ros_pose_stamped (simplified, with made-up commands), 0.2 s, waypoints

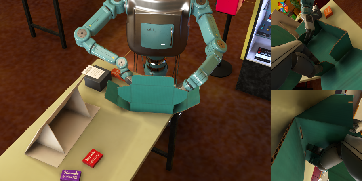R 606 -110 32, 81 -16 -56, 14 99 -9, 0, tips 16 34 123, 20 46 123, 2 47 124. L 603 118 65, 1 -1 -100, 6 100 -1, 0, tips 15 -39 123, 17 -51 125, 6 -45 62. Base. Camera 1859 26 1385, -70 -7 -71, -9 100 -1
right_pose: {position: {x: 0.6057, y: -0.1099, z: 0.0324}, orientation: {x: 0.040, y: 0.883, z: -0.071, w: 0.462}}
right_gripper: {position: 0.0000}
right_thumb: {thumb_x: 0.0157, thumb_y: 0.0338, thumb_z: 0.1225}
right_index: {index_x: 0.0204, index_y: 0.0461, index_z: 0.1230}
right_middle: {middle_x: 0.0025, middle_y: 0.0467, middle_z: 0.1240}
left_pose: {position: {x: 0.6034, y: 0.1182, z: 0.0647}, orientation: {x: 0.028, y: 1.000, z: -0.003, w: 0.006}}
left_gripper: {position: 0.0000}
left_thumb: {thumb_x: 0.0150, thumb_y: -0.0395, thumb_z: 0.1232}
left_index: {index_x: 0.0168, index_y: -0.0505, index_z: 0.1249}
left_middle: {middle_x: 0.0062, middle_y: -0.0455, middle_z: 0.0624}
base: {forward: 0.0000, left: 0.0000, turn_left: 0.000}

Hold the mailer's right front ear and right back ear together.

right_pose: {position: {x: 0.6051, y: -0.1107, z: 0.0281}, orientation: {x: 0.041, y: 0.879, z: -0.072, w: 0.469}}
right_thumb: {thumb_x: 0.0181, thumb_y: 0.0571, thumb_z: 0.1131}
right_index: {index_x: 0.0192, index_y: 0.0319, index_z: 0.1153}
right_middle: {middle_x: 0.0053, middle_y: 0.0380, middle_z: 0.1194}
left_pose: {position: {x: 0.6040, y: 0.1187, z: 0.0606}, orientation: {x: 0.027, y: 1.000, z: -0.001, w: 0.003}}
left_gripper: {position: 0.0001}
left_thumb: {thumb_x: 0.0216, thumb_y: -0.0655, thumb_z: 0.1112}
left_index: {index_x: 0.0233, index_y: -0.0211, index_z: 0.1080}
left_middle: {middle_x: 0.0062, middle_y: -0.0455, middle_z: 0.0623}
base: {forward: -0.0001, left: 0.0000, turn_left: 0.000}
